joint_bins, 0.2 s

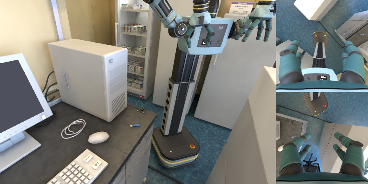R joints 10 132 8 117 -32 83 141, 344 -279 481, -4 22 -97, 46 87 18, 59, tips 19 -36 131, 19 39 131, -19 39 131, -19 -39 131. L joints 130 6 -98 76 -51 97 -20, 410 -40 513, 0 0 -100, 0 -100 0, 112, tips 19 66 131, 19 -66 131, -19 -66 131, -19 66 131. Torso joints 867. Camera 949 -759 612, -82 27 -50, 28 96 5

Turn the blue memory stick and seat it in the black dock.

104 127 118 133 126 85 155 88 128 134 128 128 122 128 128 122 128 128 134 128 128 128 128 128 128 128 128 255 128 128 128 128 128 128 128 128 128 128 128 128 128
